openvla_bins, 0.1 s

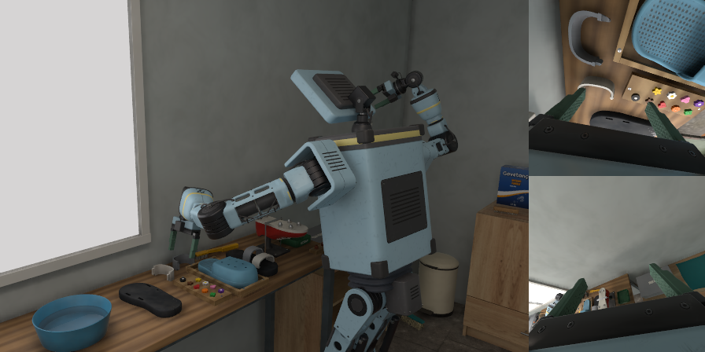R 493 -342 2035, -77 38 51, 62 23 75, 110. L -311 282 1667, -19 98 2, 78 16 -60, 105. Base. Camera 1544, 1 -98 -22

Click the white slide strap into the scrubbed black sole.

128 128 128 128 128 128 255 116 132 130 120 123 132 244 128 128 128
